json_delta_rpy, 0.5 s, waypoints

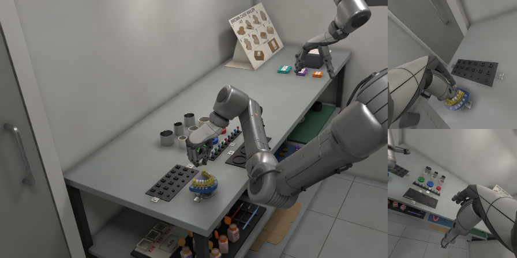R 515 -250 308, 0 0 -100, 100 0 0, 104, tips 9 -10 133, 25 112 135, 7 113 135, -11 113 131. L 675 154 98, 1 -1 -100, -44 -90 0, 0, tips 17 -39 134, 17 -63 135, 7 -47 77, -10 -43 68. Base. Camera -137 938 843, 64 -60 -48, -72 -69 -8

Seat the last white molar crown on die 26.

{"right": {"position": {"x": 0.0, "y": 0.1, "z": 0.1}, "rotation": {"roll": -0.1, "pitch": 0.0, "yaw": 0.0}}, "left": {"position": {"x": -15.1, "y": -5.7, "z": -17.3}, "rotation": {"roll": 0.5, "pitch": 0.6, "yaw": 7.3}, "grip": 0.01, "thumb": {"thumb_x": 0.4, "thumb_y": -2.5, "thumb_z": -0.1}, "index": {"index_x": 0.1, "index_y": 1.4, "index_z": -0.5}, "middle": {"middle_x": 0.0, "middle_y": 0.2, "middle_z": -0.3}, "ring": {"ring_x": 0.0, "ring_y": 0.0, "ring_z": 0.4}}, "base": {"forward": 0.0, "left": 0.1, "turn_left": 0.0}}
